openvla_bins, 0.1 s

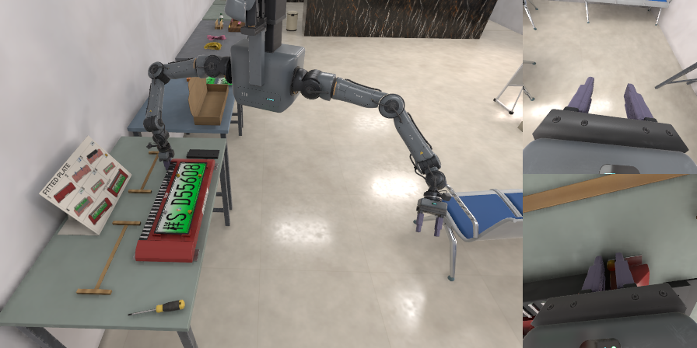R -532 -43 1700, -1 75 66, 2 -66 75, 23. L 652 225 1157, -25 95 -17, -95 -21 23, 56. Base. Camera 1100, 1 -76 -66

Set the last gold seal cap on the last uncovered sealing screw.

128 128 128 128 128 128 0 128 128 128 128 128 128 151 128 128 128
